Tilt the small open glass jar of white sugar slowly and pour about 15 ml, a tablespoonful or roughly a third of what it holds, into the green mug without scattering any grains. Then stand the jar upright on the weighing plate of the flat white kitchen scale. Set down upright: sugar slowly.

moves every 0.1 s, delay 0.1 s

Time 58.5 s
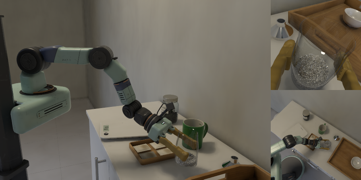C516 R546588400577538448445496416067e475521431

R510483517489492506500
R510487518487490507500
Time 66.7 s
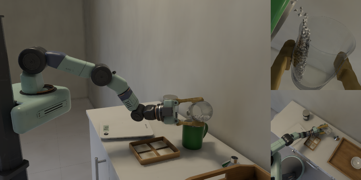C516 R561569428593485466500409541067e473540442

hold
hold
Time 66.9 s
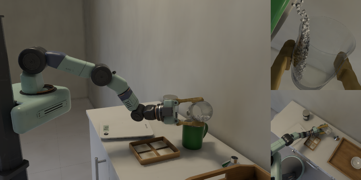C516 R561569428593485466500409541067e473540442

hold
hold
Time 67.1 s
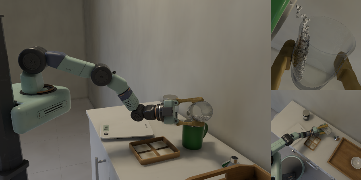C516 R561569428593485466500409541067e473540442

hold
hold
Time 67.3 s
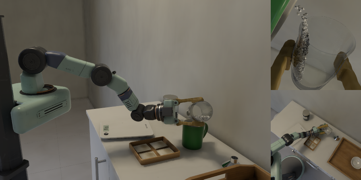C516 R561569428593485466500409541067e473540442

hold
hold
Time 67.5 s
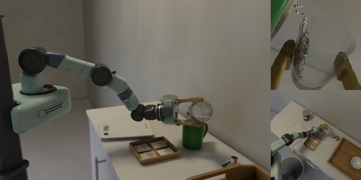C516 R561569428593485466500409541067e473540442

hold
hold
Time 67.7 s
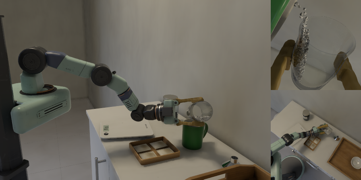C516 R561569428593485466500409541067e473540442

hold
hold
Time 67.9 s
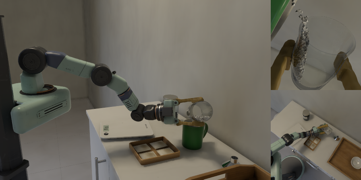C516 R561569428593485466500409541067e473540442

hold
hold
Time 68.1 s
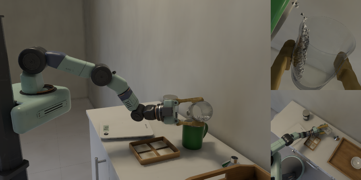C516 R561569428593485466500409541067e473540442

hold
hold
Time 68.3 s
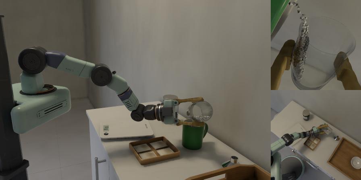C516 R561569428593485466500409541067e473540442

hold
hold
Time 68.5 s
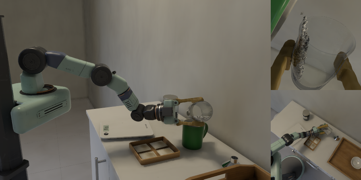C516 R561569428593485466500409541067e473540442

hold
hold
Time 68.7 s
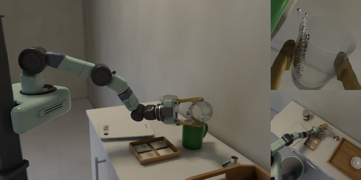C516 R561569428593485466500409541067e473540442

hold
hold
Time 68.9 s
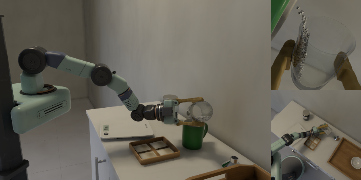C516 R561569428593485466500409541067e473540442

hold
hold
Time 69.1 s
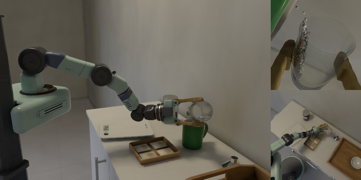C516 R561569428593485466500409541067e473540442

hold
R500500498503500500500
